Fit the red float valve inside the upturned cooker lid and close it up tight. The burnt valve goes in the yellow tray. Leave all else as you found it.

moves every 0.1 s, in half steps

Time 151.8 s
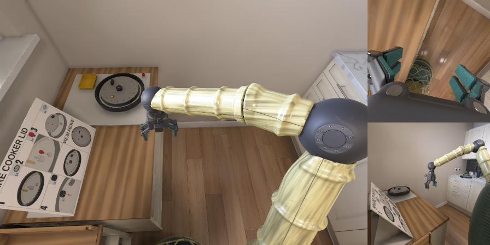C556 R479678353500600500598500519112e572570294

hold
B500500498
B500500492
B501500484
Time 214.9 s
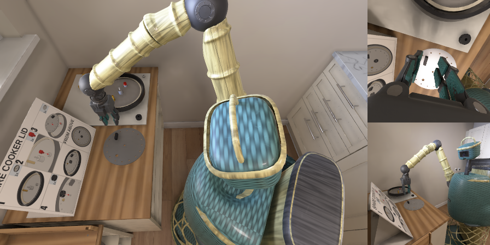C556 R418686376500600501600500505039e518562384

R499588438e444516474
R498586474e449522493
R500562491e465518501
R501530498499500502500e484510505
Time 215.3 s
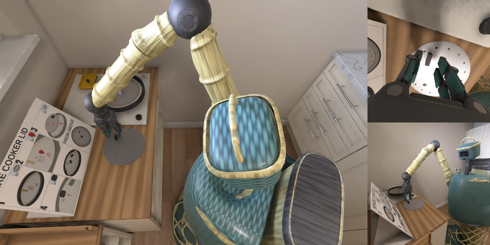C556 R418702368501600500600499505039e508565380

hold
hold
hold
hold
R500514500
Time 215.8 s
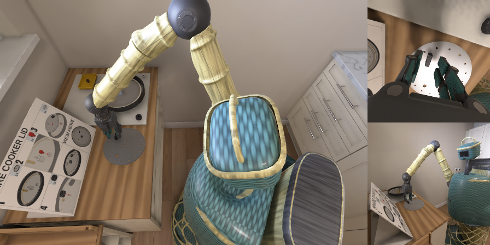C556 R418704368500600500600500505039e507566380

R499526502
R497534501
R497530501
R500522500
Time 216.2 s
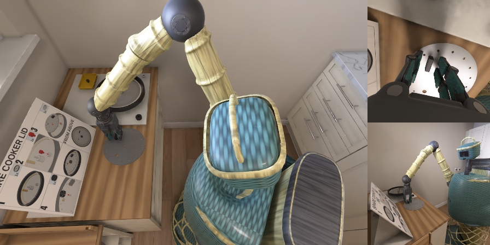C556 R418710368500600500600500505039e503568380

R500512500
hold
hold
R500500500500500500461
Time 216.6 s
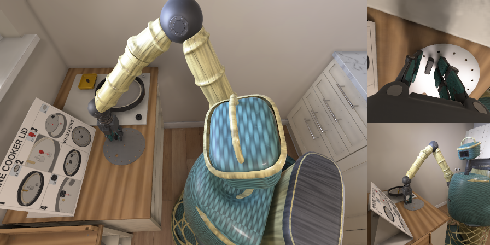C556 R418711368500600500600500505039e502569379

hold
hold
R501502498
hold
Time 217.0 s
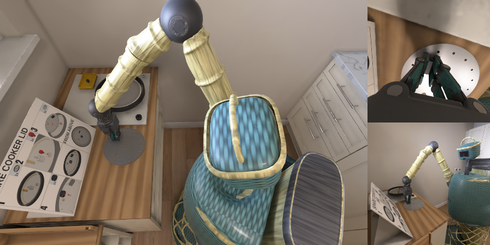C556 R418711368500600500600500505012e502569380

hold
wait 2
R500492500
R500476500
R500444500e534482505
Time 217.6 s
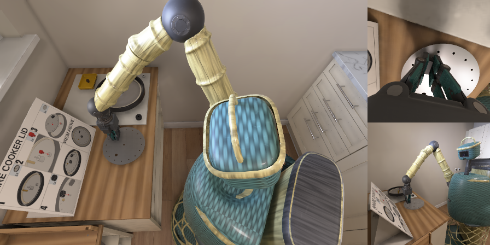C556 R418708368500600500600500505012e503568379

R499416502e550476509
R496394516e560474515
R492392536e557480524
R483424577e535498544
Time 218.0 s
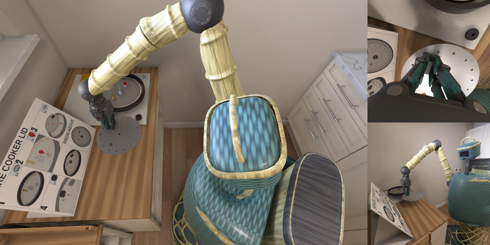C556 R417687374499600500600501505012e515562382

R476464615e512518561
R470490634e497530572
R470498634500498500500e492532569
R473498633e489534567
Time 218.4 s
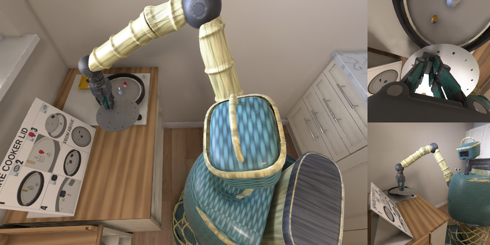C556 R411684398500600499600500506012e516568397

R473500633e486538563
R470502634e485542560
R471500632e482544558
R472500631e481546556
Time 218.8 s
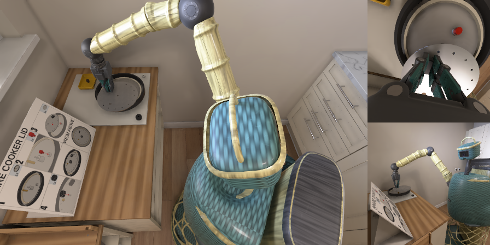C556 R405684427500600499600500506012e513577410

R475502621e479546550
R482512588e481538535
R488518551e484526521
R494512519e490512510
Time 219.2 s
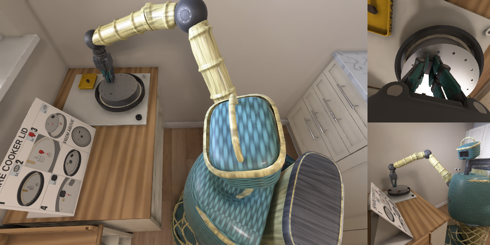C556 R401687447500600500600500506012e509585419

R497502505
R500498500
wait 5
R499498497
hold
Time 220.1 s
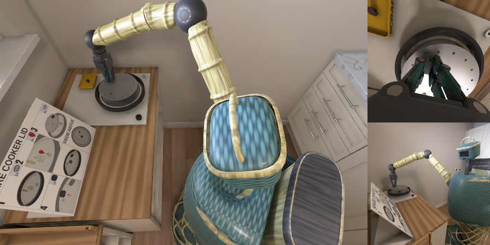C556 R401687448500600500600500506012e509585419

hold
R501496498
hold
R501498498
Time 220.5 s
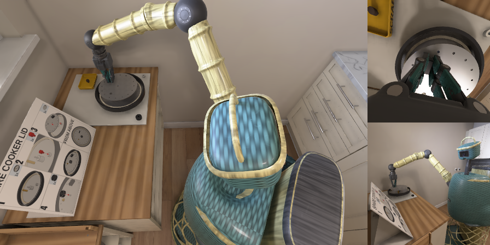C556 R401687447500600500600500506012e509585419

R502502501
R502504501
R502506501
R501508498
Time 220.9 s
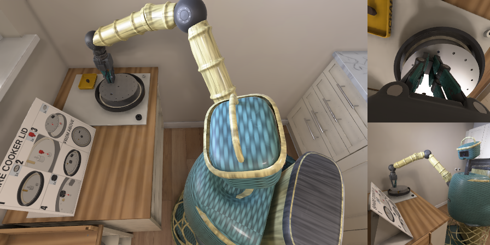C556 R401688448500600500600500506012e509585419

R501510498
R501510498
R499512497
R498510499
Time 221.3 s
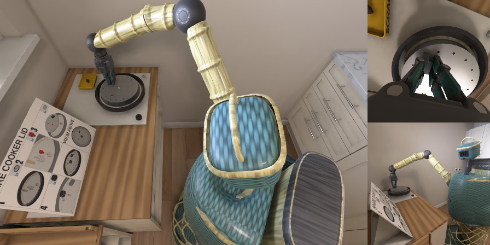C556 R401691448500600500600500506012e508586419

R501508498
R501508498
R501508498
R501506498
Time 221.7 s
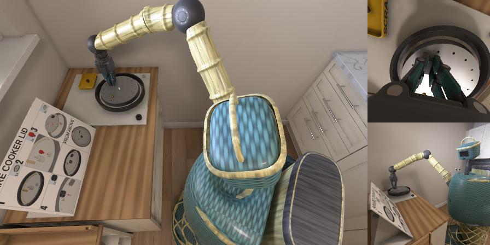C556 R401693448500600500600500506012e507586420

hold
hold
hold
R499498497500500500524
hold
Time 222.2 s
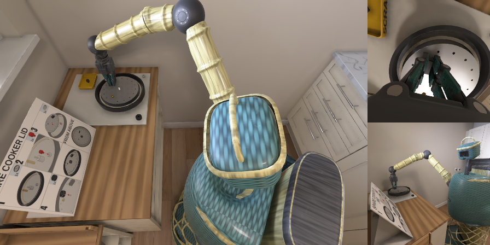C556 R401693447499600500600501506017e507586420

hold
hold
R500498500
R500490500
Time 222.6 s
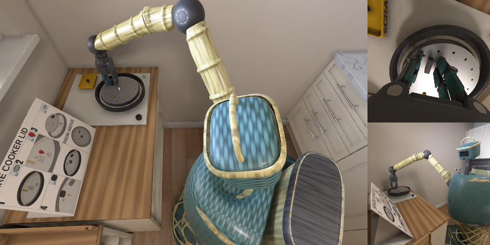C556 R401693447500600500600500506036e507586420

R500484500
R500478500
R506472494501492498518
R515462481501474498500e528490506
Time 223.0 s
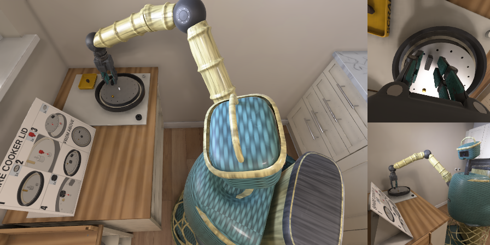C556 R401689447500600500600500508041e509585419

R531464460498450499500
R556480435498426499500
R574494415500408500500e583482527
R581498401500396500500e589490537
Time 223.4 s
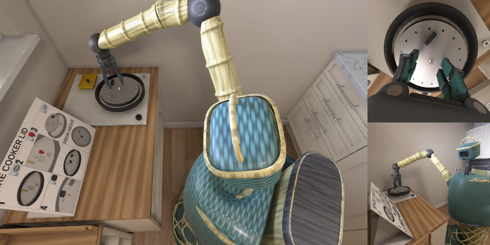C556 R412684434500600501583500556054e523581423

R585498398498392499500e587500541
R585500398496392498500e580510541
R586502397497392496500e573518542
R585504398499392497500e563524543
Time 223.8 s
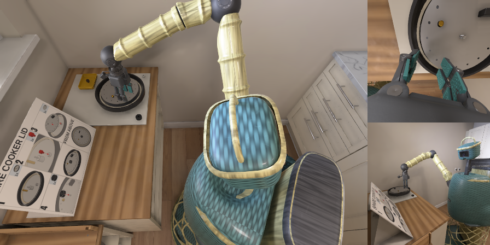C556 R430684413499600501517499599054e541582431

R575522409498398499500e545530543
R552554437498414499500e514538542
R529576463497438496500e486542538
R511572483497462496500
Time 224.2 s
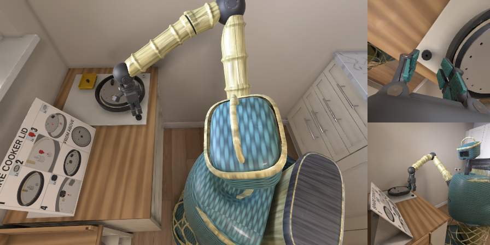C556 R442692399499600501458498591054e545589440

R505550496498480499500
R501522498
hold
R500500500
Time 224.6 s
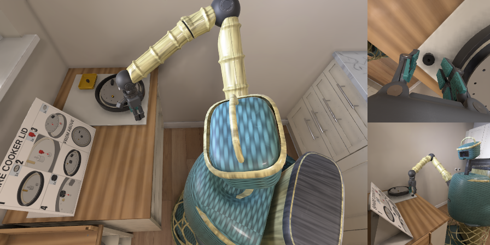C556 R443701398500600500447500585054e543592441

hold
hold
R501512498
R501526498
R500534500
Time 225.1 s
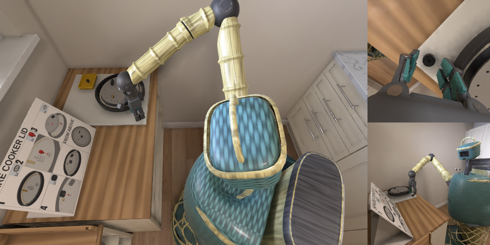C556 R443702398500600500447500585054e541592442

R500534500
R501524498
R499512497e494508506
hold
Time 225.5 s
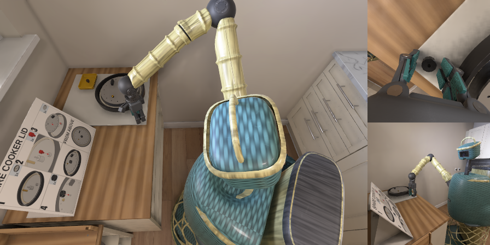C556 R443709398500600500447500585054e539594442

hold
hold
R500500500500500500460
R500500500500500500460
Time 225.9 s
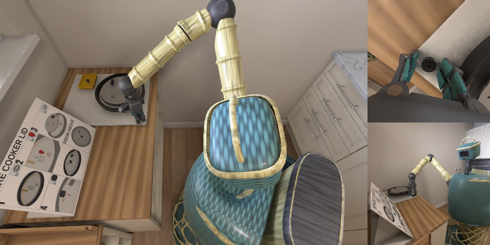C556 R443709398500600500447500585054e539594443

R500500500500500500460
R500500500500500500462
hold
hold
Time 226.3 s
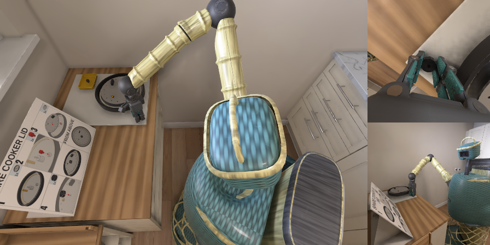C556 R443709398500600500447500585031e539594443

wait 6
R500494500
R500482500500496500500
R498454499500484500500
R498428499500470500500
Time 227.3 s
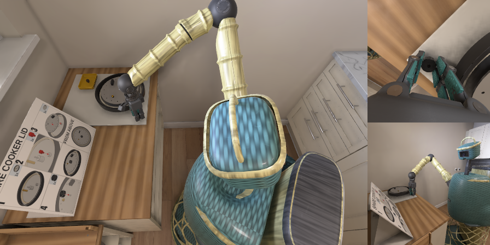C556 R443704398500600500443500582031e541593443

R494406506500450500500e538506514
R488400518500432500500e531520523
R472430539499418497500e511534531
R460468556499410497500e489546533
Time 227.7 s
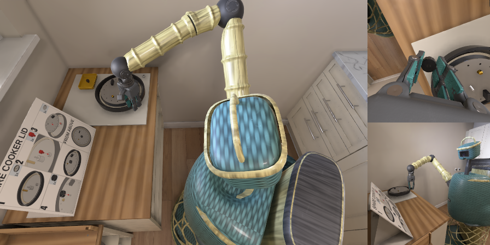C556 R440685402499600500412499547031e547597447

R453492565500408500500e481552535
R451498569500408500500e477552533
R452500567500408500500e476548528
R452502567500410500500e476544523
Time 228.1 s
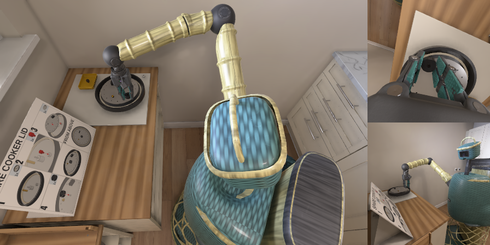C556 R430684417501600499402500479031e542608454

R454502568501412503500e475542521
R455502566501414503500e474540518
R457502558502420501500e473534512
R468508542500438500500
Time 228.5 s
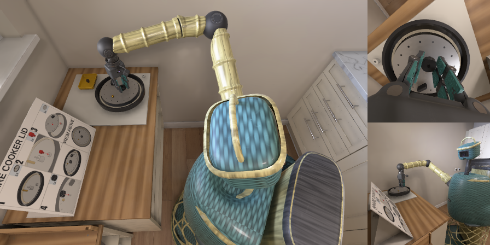C556 R421684430500600499428500431031e537616457

R482514524500458500500
R493510510502480501500
hold
hold
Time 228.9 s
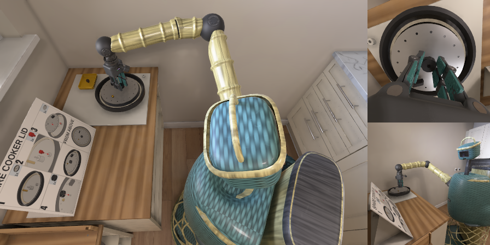C556 R418686435500600500449500414031e535619458

R501500498
hold
hold
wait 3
R496500500
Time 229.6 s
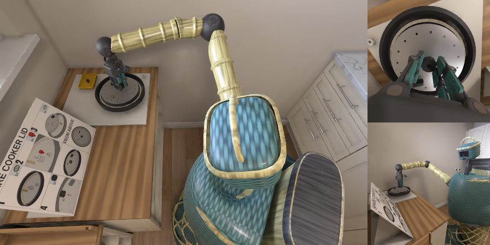C556 R418686434500600500449500414031e535619458

R492502502
R489504503
R489504503
R491502504
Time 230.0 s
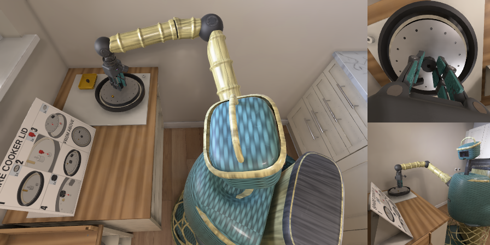C556 R416687435500600500449500414031e533619458

R491502504
R491502504
R491504504
R492504502
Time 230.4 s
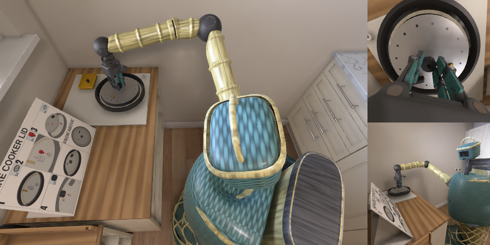C556 R414688436500600500449500414031e531619457

R495506502
R498508499
R500510500
R500510500
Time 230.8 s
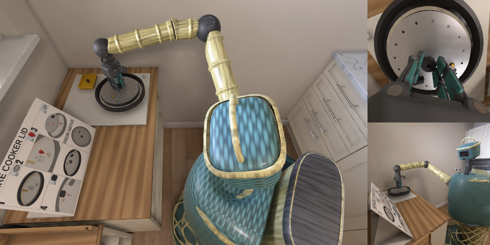C556 R413690437500600500449500414031e531620458

R501510498
R501510498
R500510500
R500506500
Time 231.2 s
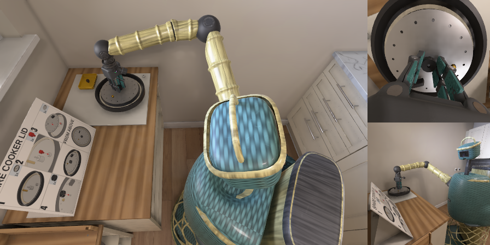C556 R413692437500600500449500414031e530620458

R500500500
hold
hold
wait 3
R500500500500504500500
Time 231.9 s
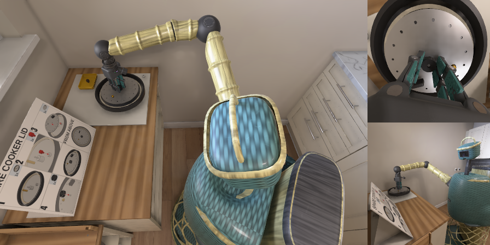C556 R413692437500600500449500414031e530620458

R501500498500526500500
R501502498500552500500
R501502498500580500500e500478488
R501502498502598501500
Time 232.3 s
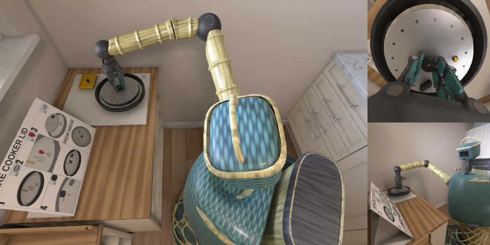C556 R413692437500600500416500446031e530617456

R501502498503606499500e496470482
R501502498501608498500
R501502498500608500500e494468478
R501502498501608498500
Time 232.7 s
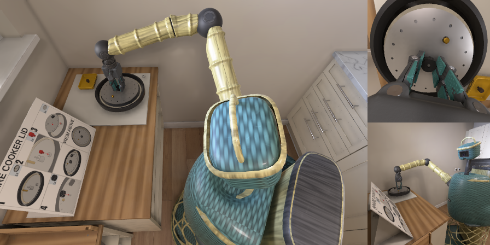C556 R413692437499600500401499513031e530610452

R501500498501606498500e492464473
R499500497501606498500
R499500497501606498500e489462469
R499500497501606498500
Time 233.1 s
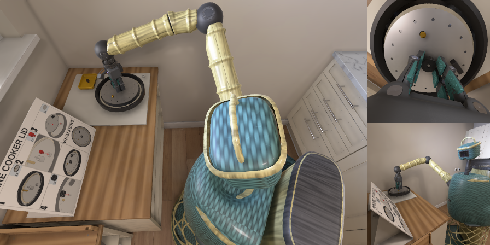C556 R413692436499600500439500580031e529602446

R501500498501608498500e487458461
R500500500501608498500
R500500500501606498500e483458456
R500500500501606498500
